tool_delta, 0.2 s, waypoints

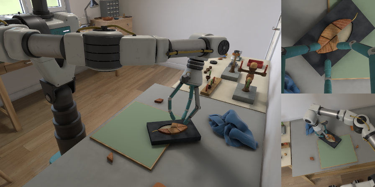R 161 449 580, -18 95 -24, -45 14 88, 40, tips 0 -26 200, 24 14 200, -23 13 200. Camera 515, 0 50 87, 100 0 0

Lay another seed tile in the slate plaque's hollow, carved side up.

R498520490499497471499t500500500i499500500m500500500
